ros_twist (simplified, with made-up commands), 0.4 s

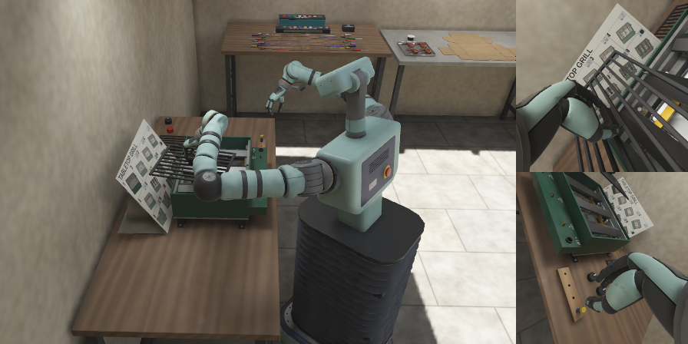R 597 -262 211, 0 0 -100, 34 94 0, 27, tips 12 20 104, 17 59 105, 3 59 105. L 535 304 259, 0 0 -100, -88 -47 0, 18, tips 14 -18 105, 14 -61 105, 5 -38 53. Base. Camera -500 1150 1176, 52 -61 -59, -76 -65 1

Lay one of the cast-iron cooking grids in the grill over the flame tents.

right_twist: {linear: {x: 0.000, y: -0.001, z: 0.000}, angular: {x: 0.00, y: 0.00, z: 0.00}}
right_gripper: {position: 0.027}
right_thumb: {thumb_x: 0.000, thumb_y: 0.000, thumb_z: 0.000}
right_index: {index_x: 0.000, index_y: 0.000, index_z: 0.000}
right_middle: {middle_x: 0.000, middle_y: 0.000, middle_z: 0.000}
left_twist: {linear: {x: -0.065, y: -0.131, z: -0.118}, angular: {x: 0.01, y: 0.00, z: 0.43}}
left_gripper: {position: 0.003}
left_thumb: {thumb_x: 0.000, thumb_y: 0.000, thumb_z: 0.000}
left_index: {index_x: 0.000, index_y: 0.000, index_z: 0.000}
left_middle: {middle_x: 0.000, middle_y: 0.000, middle_z: 0.000}
cmd_vel: {linear: {x: 0.000, y: 0.000}, angular: {z: 0.000}}
